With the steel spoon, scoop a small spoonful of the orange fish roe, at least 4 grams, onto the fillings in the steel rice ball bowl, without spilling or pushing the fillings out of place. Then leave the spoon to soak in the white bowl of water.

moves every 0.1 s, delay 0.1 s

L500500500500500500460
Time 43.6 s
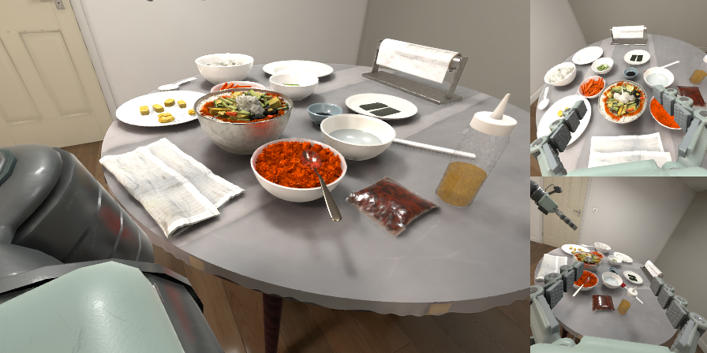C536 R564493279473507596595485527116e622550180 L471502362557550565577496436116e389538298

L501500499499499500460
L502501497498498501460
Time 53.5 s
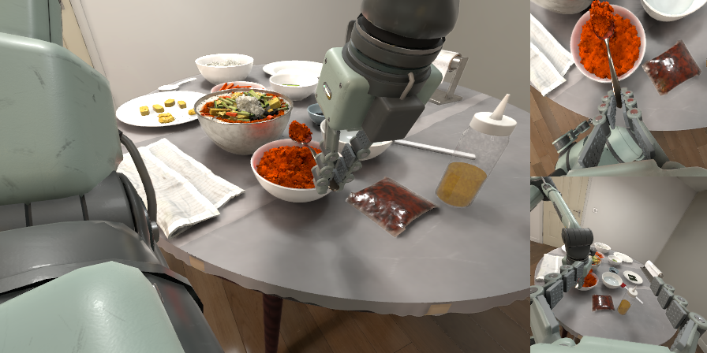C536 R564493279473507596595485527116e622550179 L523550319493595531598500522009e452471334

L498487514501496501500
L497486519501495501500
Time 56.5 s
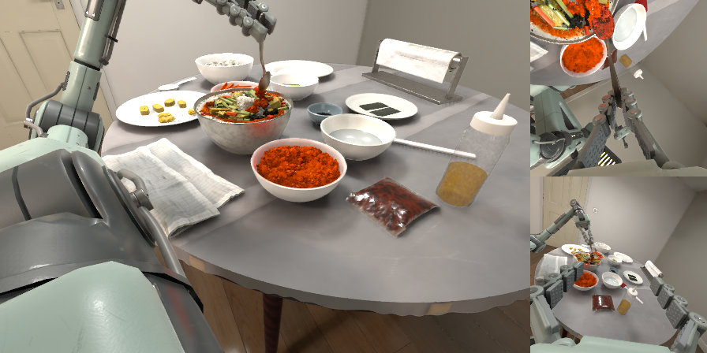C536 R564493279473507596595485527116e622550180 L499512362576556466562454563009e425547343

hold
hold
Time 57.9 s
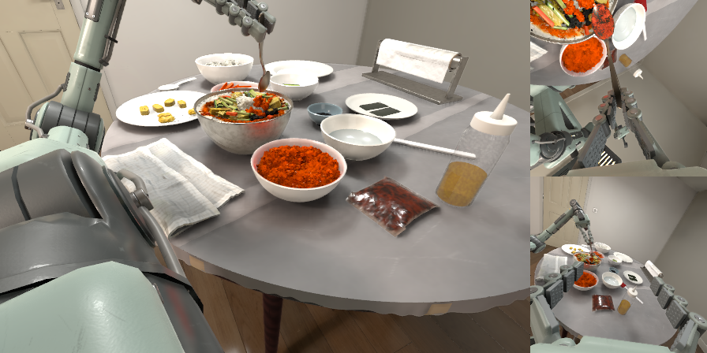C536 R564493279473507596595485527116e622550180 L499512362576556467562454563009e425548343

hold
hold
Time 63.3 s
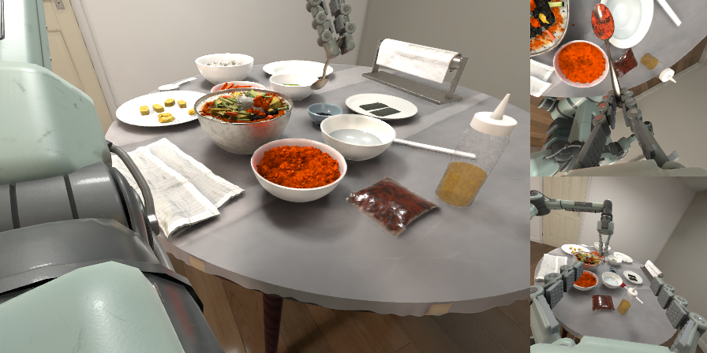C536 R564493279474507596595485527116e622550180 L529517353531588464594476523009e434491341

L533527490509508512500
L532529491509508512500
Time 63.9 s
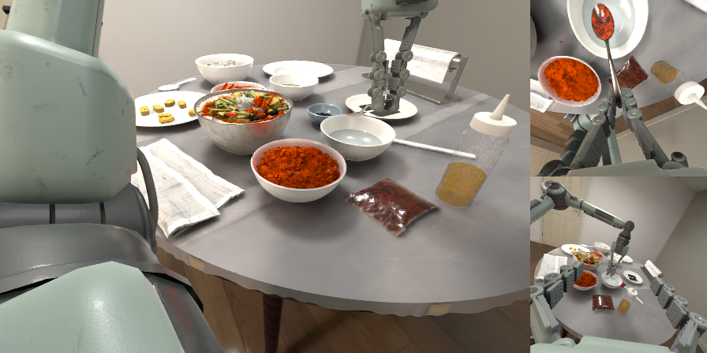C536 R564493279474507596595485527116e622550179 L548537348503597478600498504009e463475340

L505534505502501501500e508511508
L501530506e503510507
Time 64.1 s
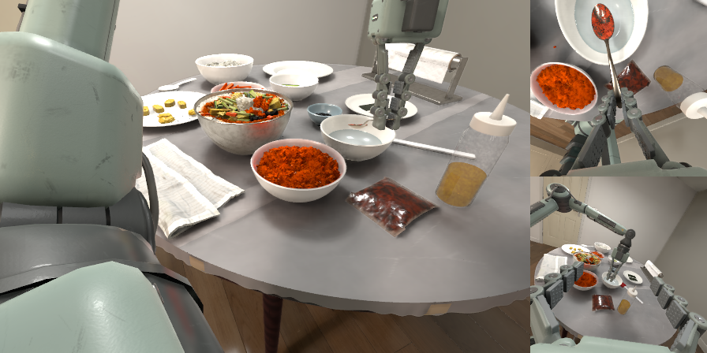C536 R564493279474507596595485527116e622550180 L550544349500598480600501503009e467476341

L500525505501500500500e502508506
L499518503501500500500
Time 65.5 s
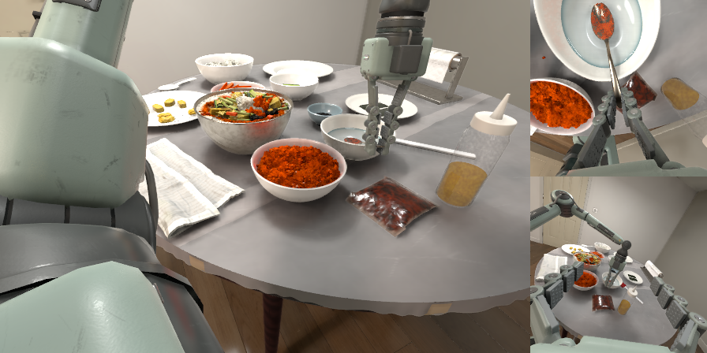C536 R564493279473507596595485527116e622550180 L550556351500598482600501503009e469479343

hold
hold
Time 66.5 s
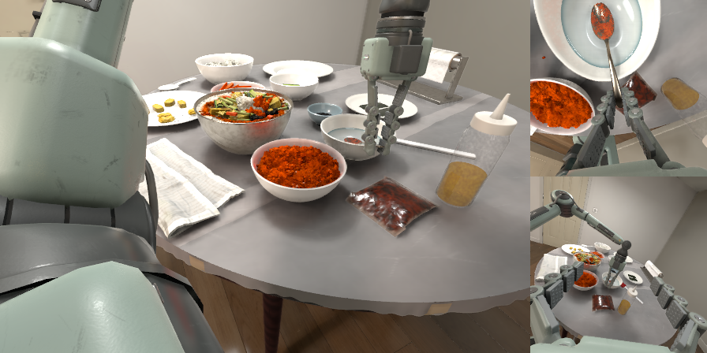C536 R564493279473507596595485527116e622550180 L550556351500598482600501503017e469479343

hold
hold
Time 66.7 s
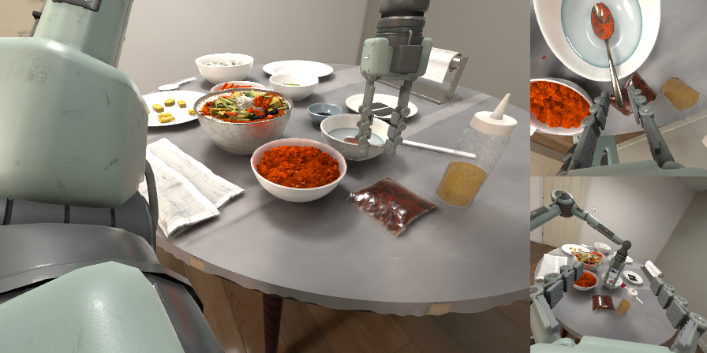C536 R564493279473507596595485527116e622550180 L550556351500598482600501503035e469479343

hold
L500498499
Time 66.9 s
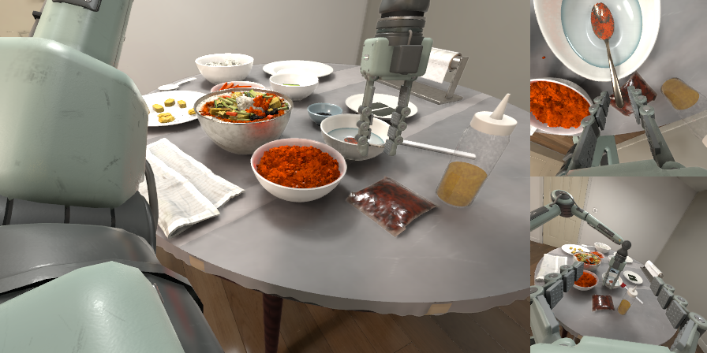C536 R564493279473507596595485527116e622550180 L550556351500598482600501503035e469479343

L500494498
L500486496501500500500
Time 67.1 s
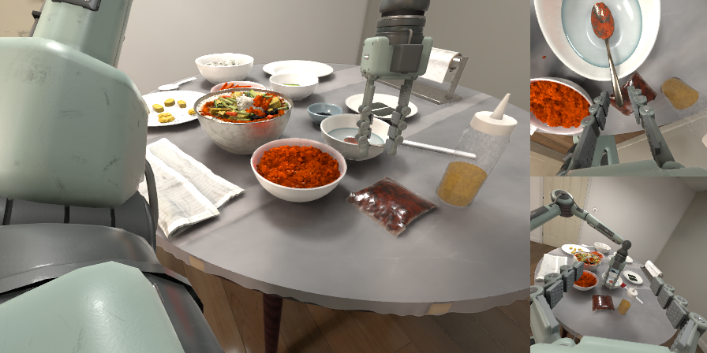C536 R564493279473507596595485527116e622550180 L550555351500598482600501503035e469479343

L500477493503500500500e495496497
L500468488507500500500e493493495
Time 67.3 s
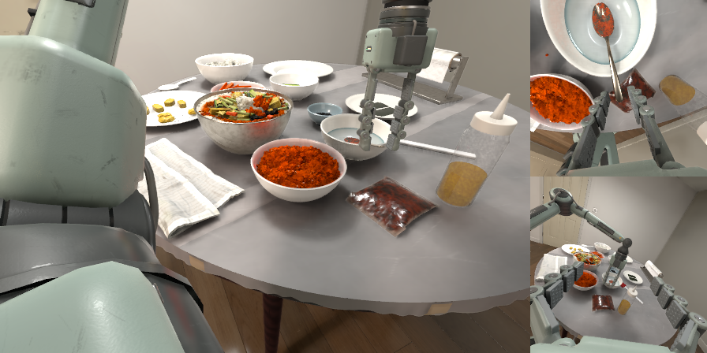C536 R564493279473507596595485527116e622550180 L550551350500599483600501503035e469478342

L500463485512500500500e493489491
L501461482514500500500e496486488
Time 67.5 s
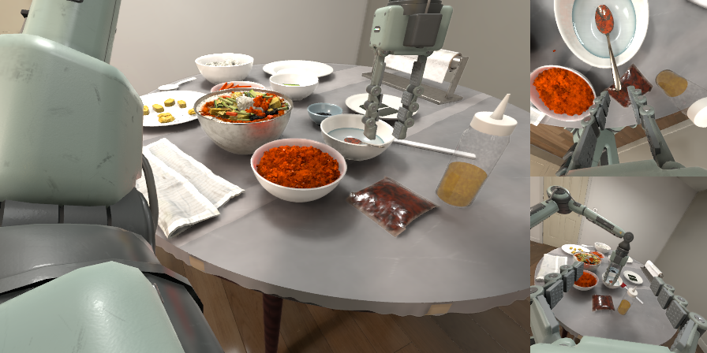C536 R564493279473507596595485527116e622550179 L550544347500599489600500503035e467477341

L501465482515500500500e498488489
L500473486513500500500e500491492
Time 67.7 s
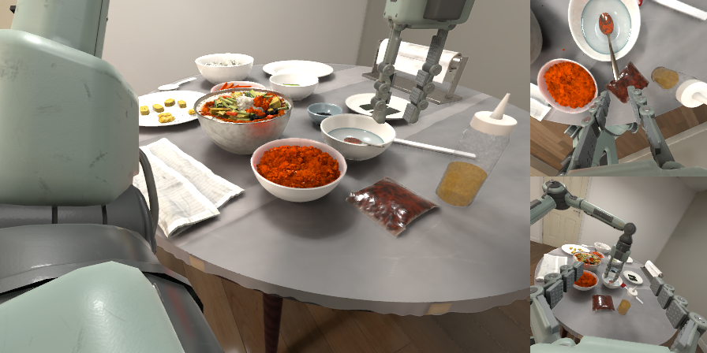C536 R564493279473507596595485527116e622550180 L551535343500600501600500503035e466474339

L500482491508500501500
L500491496504500501500
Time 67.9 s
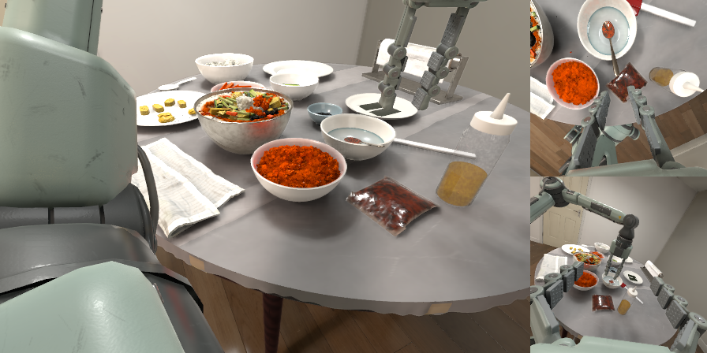C536 R564493279473507596595485527116e622550180 L551530340500599510600499503035e465471337

L500497498
hold
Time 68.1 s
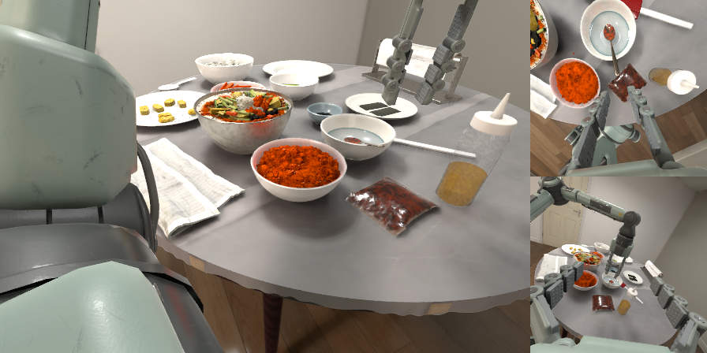C536 R564493279473507596595485527116e622550180 L551528340499599513600500503035e466470335

hold
hold
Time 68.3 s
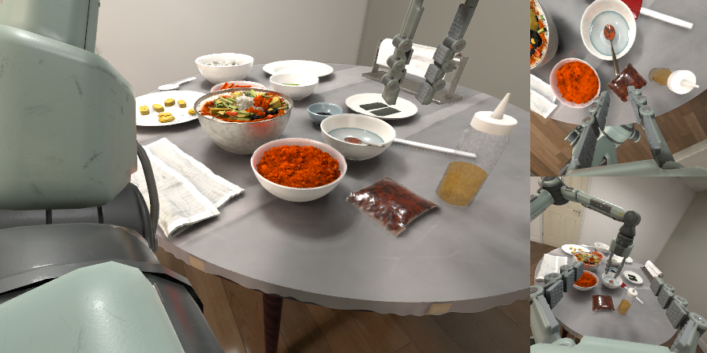C536 R564493279473507596595485527116e622550180 L551528340499599513600500503035e466470335

hold
hold
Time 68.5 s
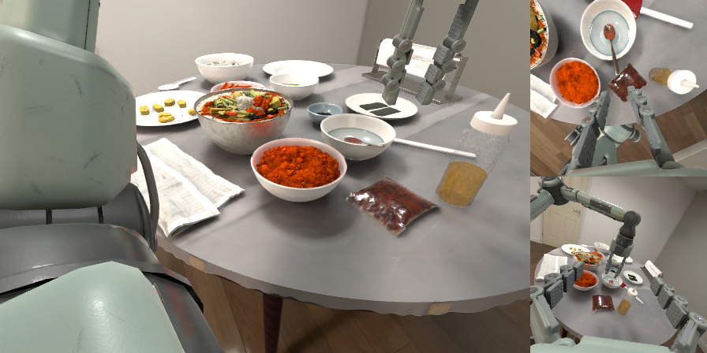C536 R564493279473507596595485527116e622550180 L551528340499599512600500503035e466470335

hold
hold
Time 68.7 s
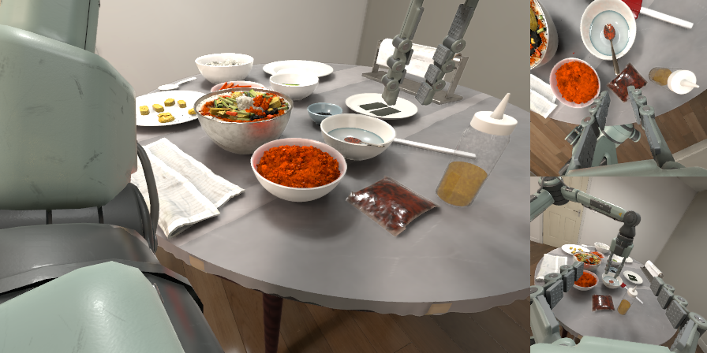C536 R564493279473507596595485527116e622550180 L551528340499599512600500503035e466470335

hold
hold
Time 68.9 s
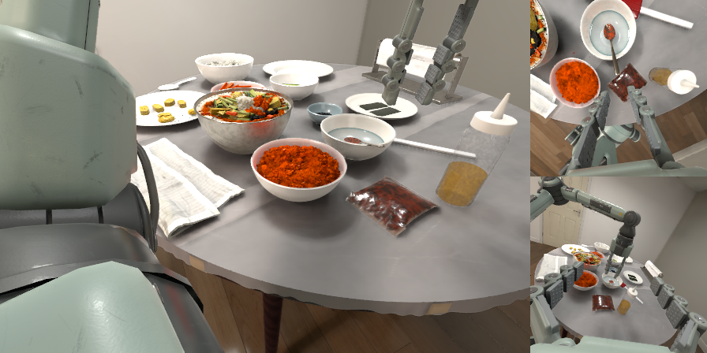C536 R564493279473507596595485527116e622550180 L551528340499599512600500503035e466470335

hold
hold
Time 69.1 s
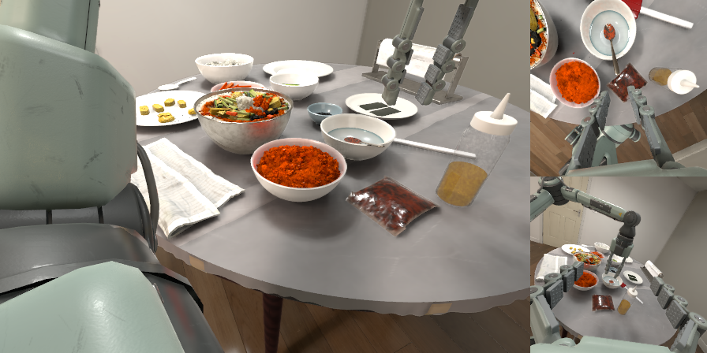C536 R564493279473507596595485527116e622550180 L551528340499599512600500503035e466470335

hold
hold
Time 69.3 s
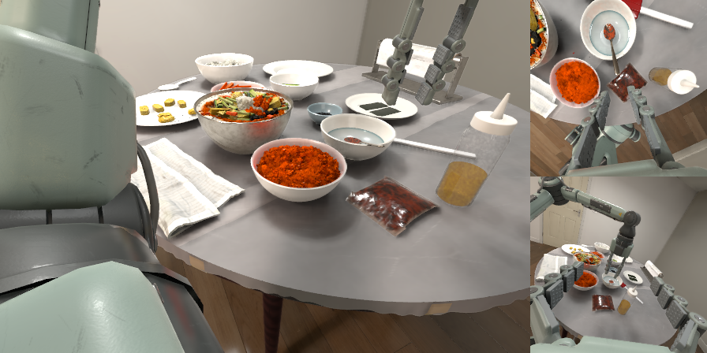C536 R564493279473507596595485527116e622550180 L551528340499599512600500503035e466470335

hold
hold
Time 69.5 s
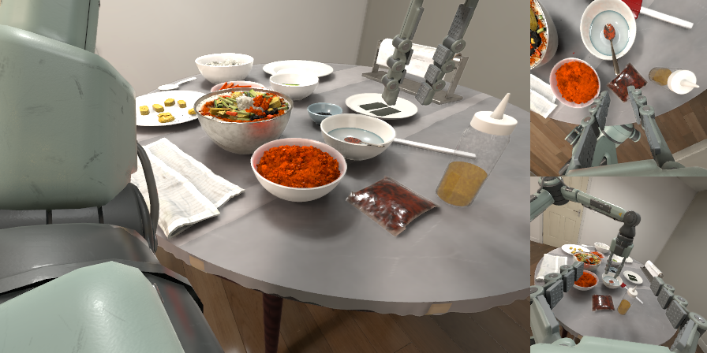C536 R564493279473507596595485527116e622550180 L551528340499599512600500503035e466470335

hold
hold
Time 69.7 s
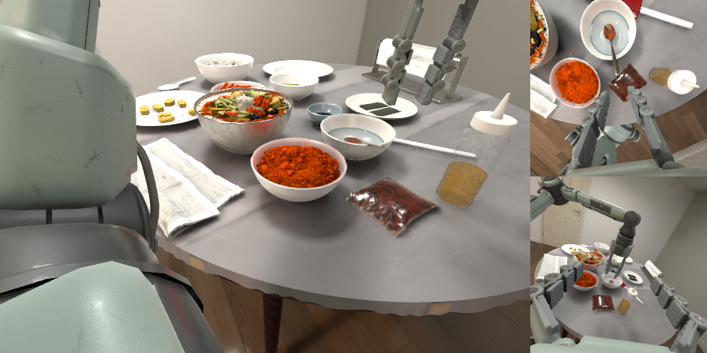C536 R564493279473507596595485527116e622550180 L551528340499599512600500503035e466470335

hold
hold
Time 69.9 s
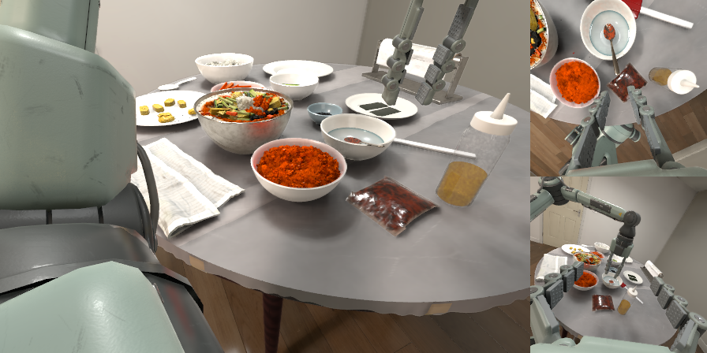C536 R564493279473507596595485527116e622550180 L551528340499599512600500503035e466470335

hold
hold
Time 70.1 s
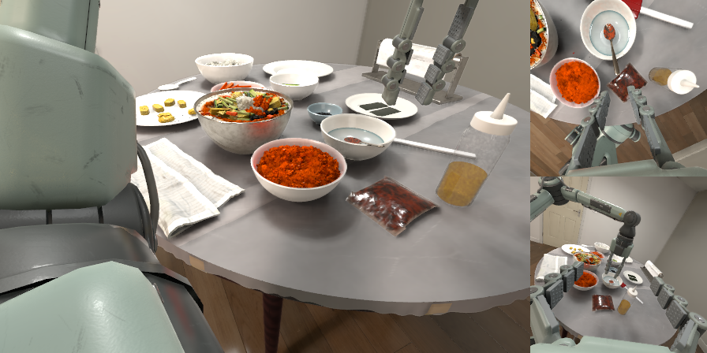C536 R564493279473507596595485527116e622550180 L551528340499599512600500503035e466470335

hold
hold
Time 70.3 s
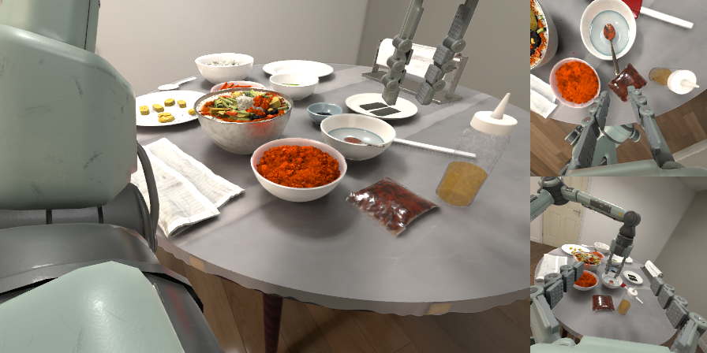C536 R564493279473507596595485527116e622550180 L551528340499599512600500503035e466470335

hold
hold
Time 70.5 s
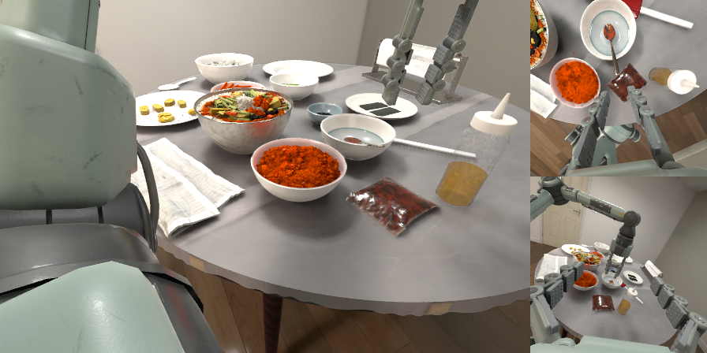C536 R564493279473507596595485527116e622550180 L551528340499599512600500503035e466470335

hold
hold
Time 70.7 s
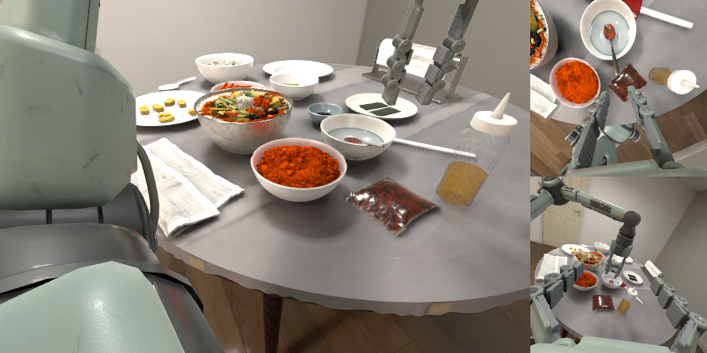C536 R564493279473507596595485527116e622550180 L551528340499599512600500503035e466470335

hold
hold
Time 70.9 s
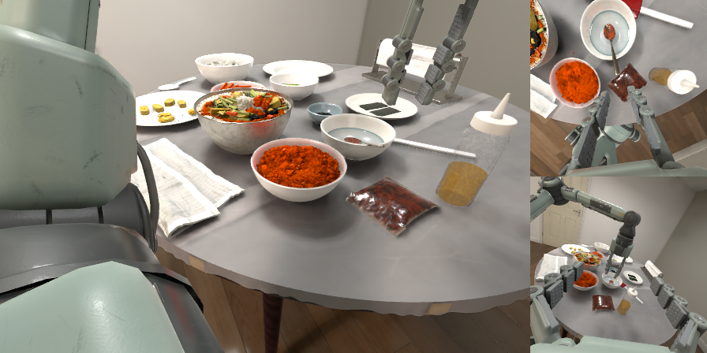C536 R564493279473507596595485527116e622550180 L551528340499599512600500503035e466470335

hold
hold
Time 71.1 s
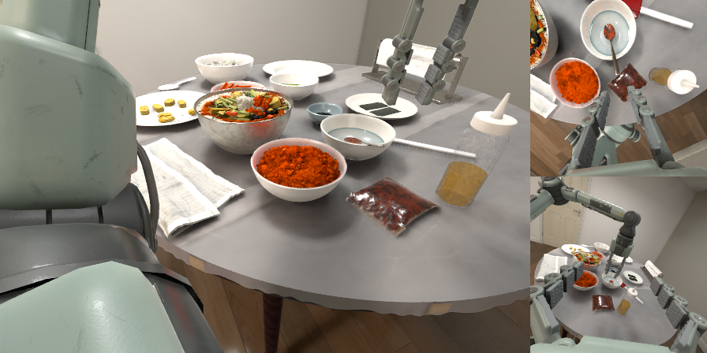C536 R564493279473507596595485527116e622550180 L551528340499599512600500503035e466470335

hold
hold
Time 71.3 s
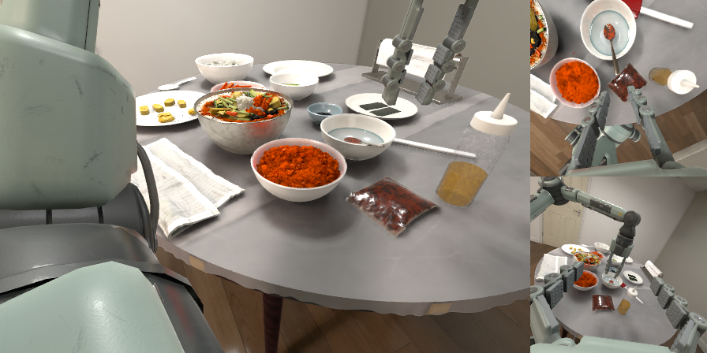C536 R564493279473507596595485527116e622550180 L551528340499599512600500503035e466470335

hold
hold
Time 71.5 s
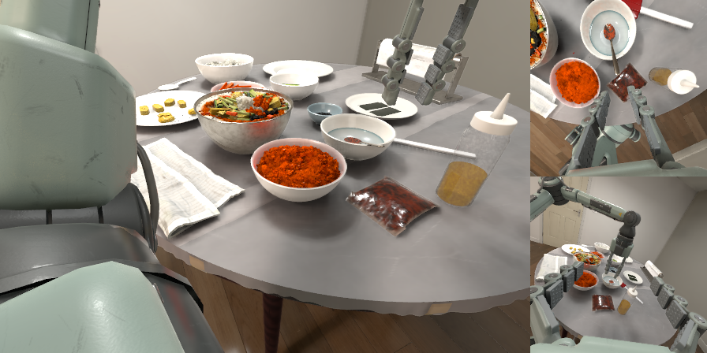C536 R564493279473507596595485527116e622550180 L551528340499599512600500503035e466470335

hold
hold
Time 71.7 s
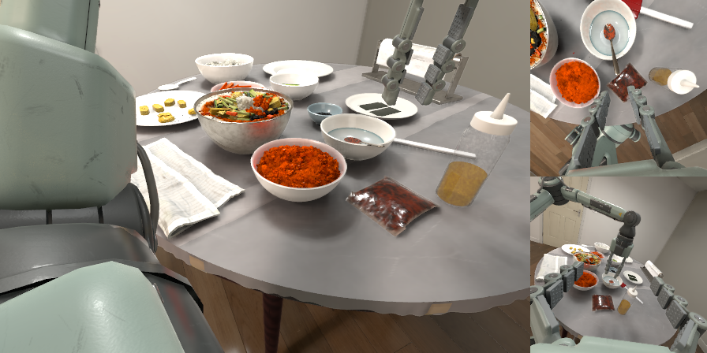C536 R564493279473507596595485527116e622550180 L551528340499599512600500503035e466470335

done
